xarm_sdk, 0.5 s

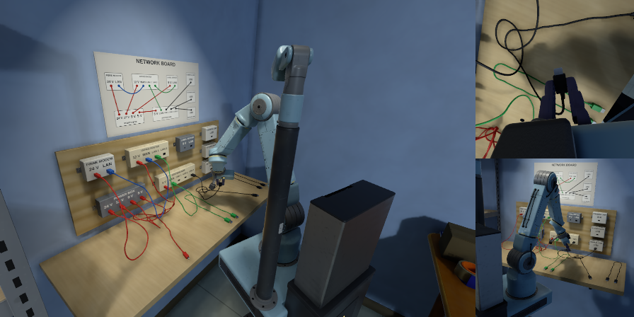R 474 51 973, 35 -25 -90, -58 -81 0, 17. Base. Camera -395 556 1496, 76 -54 -36, -56 -83 6
arm.set_servo_cartesian([474.2, 51.5, 973.1, 179.9, -25.3, -35.4])
arm.set_gripper_position(195)
base.move(0.0, 0.0, 0.0)

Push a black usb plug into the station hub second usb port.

arm.set_servo_cartesian([528.3, 132.6, 975.3, 179.8, -25.2, 5.0])
arm.set_gripper_position(0)
base.move(0.0, 0.1, 0.0)
